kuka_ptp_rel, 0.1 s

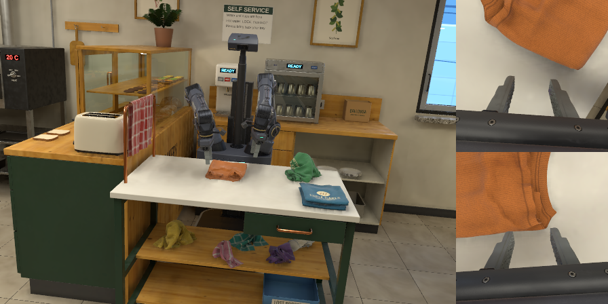R joints -12 54 5 57 -16 78 -69, 590 -70 870, -8 13 -99, 100 0 -8, 50. L joints -39 40 -46 83 16 72 -76, 503 149 906, -7 -14 -99, -94 -33 12, 47. Torso joints 405. Base. Camera 2495 270 1452, -96 -12 -27, -14 99 6

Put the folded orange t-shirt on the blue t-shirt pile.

R: PTP_REL {A1 0.55, A2 0.45, A3 0.27, A4 -0.09, A5 0.58, A6 -0.53, A7 0.02}
R: GRIP(52.7)
L: PTP_REL {A1 1.93, A2 3.31, A3 1.52, A4 -3.77, A5 2.13, A6 0.94, A7 -2.76}
L: GRIP(51.5)
